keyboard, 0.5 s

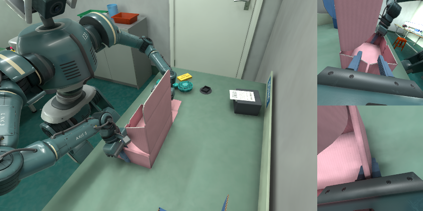R -165 653 424, 31 94 -12, -38 1 -93, 11. L -47 588 656, -37 19 -91, -92 1 38, 47. Base. Camera 676, -4 66 75, 100 6 0

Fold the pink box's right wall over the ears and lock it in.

R> r15 w1 l1 z14
